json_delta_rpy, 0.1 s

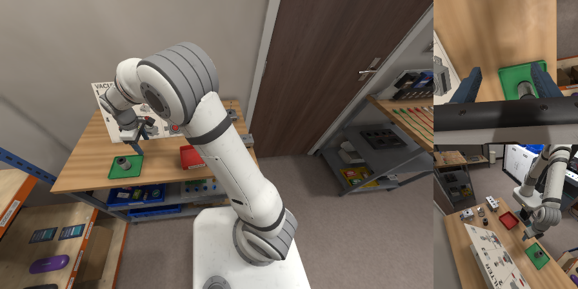R 434 426 127, 0 -1 -100, -99 10 0, 70. Camera -2 143 657, 61 -5 -79, -9 -100 0

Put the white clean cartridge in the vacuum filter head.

{"arm": {"position": {"x": -7.8, "y": 24.3, "z": -1.0}}}
